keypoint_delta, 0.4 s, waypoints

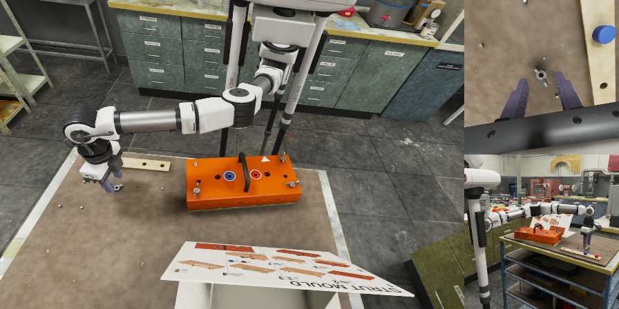R -290 594 374, 0 100 0, 14 0 99, 41. Base. Camera 649, 7 76 65, 100 -10 0

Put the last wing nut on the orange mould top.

R501528500498501499498501499 B500500500
